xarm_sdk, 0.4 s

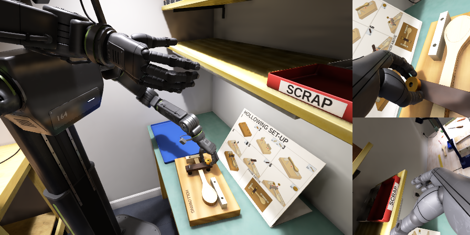R 515 -79 646, 74 65 -16, 59 -75 -30, 81, tips 13 -10 103, 18 89 104, 3 90 105, -11 90 102, -24 88 86. L 490 249 102, -2 0 -100, -98 18 2, 29, tips 14 -19 104, 20 -61 105, 5 -62 106, -8 -34 48, -18 -34 44. Base. Camera 619 -371 703, -34 80 -49, 93 35 -8
right.set_servo_cartesian([514.7, -78.8, 645.9, -118.5, -70.3, -21.7])
right.set_gripper_position(850)
right.move_thumb(12.5, -10.4, 103.3)
right.move_index(17.8, 89.0, 104.3)
right.move_middle(3.3, 89.6, 105.3)
right.move_ring(-10.6, 89.9, 102.2)
right.move_little(-23.6, 87.9, 85.8)
left.set_servo_cartesian([490.3, 248.9, 101.9, 178.9, -0.4, -100.5])
left.set_gripper_position(310)
left.move_thumb(14.2, -19.4, 104.5)
left.move_index(19.7, -60.7, 105.4)
left.move_middle(4.7, -62.0, 105.5)
left.move_ring(-7.9, -34.3, 47.6)
left.move_little(-17.9, -33.7, 43.7)
base.move(0.0, 0.0, 0.0)

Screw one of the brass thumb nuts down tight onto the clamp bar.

right.set_servo_cartesian([515.0, -80.8, 645.6, -118.3, -70.4, -21.9])
left.set_servo_cartesian([491.3, 252.1, 104.3, 180.2, 0.2, -53.0])
left.set_gripper_position(324)
left.move_thumb(13.2, -17.3, 104.5)
left.move_middle(4.7, -61.0, 105.5)
left.move_ring(-7.9, -33.3, 52.6)
left.move_little(-17.9, -32.7, 47.7)
base.move(-0.1, 0.1, 0.0)
